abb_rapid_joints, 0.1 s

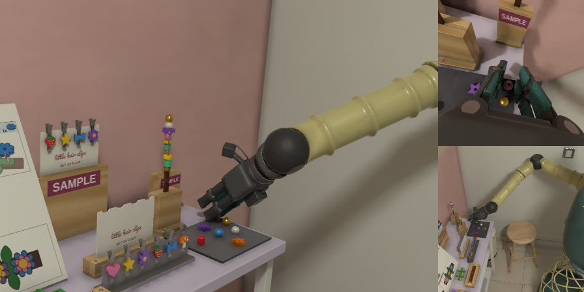R joints 92 17 64 93 38 50 88, 879 126 39, 69 22 -69, 31 -95 0, 27. Torso joints 632. Camera -65 674 435, 84 -49 -24, -48 -87 8
MoveAbsJ [92.0,16.6,64.4,93.0,37.6,50.0,88.2], vmax, fine, tool0;
g_MoveTo 27.0;
Set_torso [632.4];

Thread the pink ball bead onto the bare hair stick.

g_MoveTo 14.0;
